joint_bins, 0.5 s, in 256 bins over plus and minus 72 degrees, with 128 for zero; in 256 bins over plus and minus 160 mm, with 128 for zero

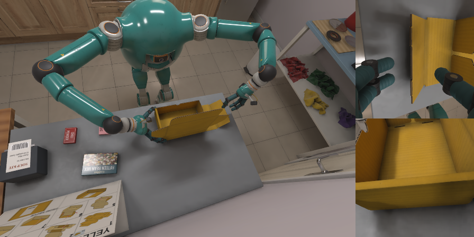R joints 112 80 -87 99 -29 49 -159, 531 -111 44, -2 81 -59, 100 -4 -9, 126, tips 0 -88 138, 12 82 141, -12 81 142. L joints 108 91 -67 100 -61 74 -60, 537 262 81, 12 -43 -89, -9 -90 42, 51, tips 0 34 146, 12 -34 146, -12 -33 146. Torso joints 349. Base. Camera 810 -226 798, -35 26 -90, 31 94 15

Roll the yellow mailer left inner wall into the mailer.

128 128 128 128 128 128 128 255 128 127 127 128 129 127 128 130 127 116 129 122 125 147 109 107 102 128 128 128 128 128 128 128 128 128 127 128 128 128
